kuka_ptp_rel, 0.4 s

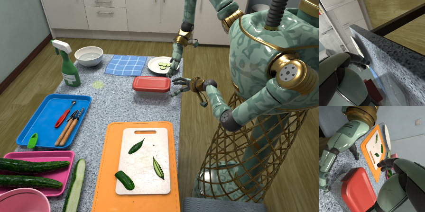R joints 150 36 -39 134 -94 44 -37, 303 -264 866, 45 -9 -89, 31 95 6, 81, tips 13 -27 93, 18 105 93, 4 106 95. L joints 33 -8 86 86 -19 44 161, 295 -220 789, 86 -28 -43, 36 93 10, 81, tips 13 20 98, 18 -96 101, 3 -96 102. Torso joints 653. Camera 546 622 1466, -16 -73 -67, -98 22 0

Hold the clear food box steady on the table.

R: PTP_REL {A1 0.09, A2 -0.06, A3 -0.08, A4 0.09, A5 0.00, A6 0.02, A7 -0.02}
L: PTP_REL {A1 3.27, A2 -4.11, A3 1.60, A4 -13.56, A5 0.32, A6 -9.66, A7 2.67}
L: SET_thumb({thumb_x 0.0, thumb_y -5.1, thumb_z 2.1})
L: SET_index({index_x -0.1, index_y 3.7, index_z 1.3})
L: SET_middle({middle_x 0.0, middle_y 2.0, middle_z 0.2})
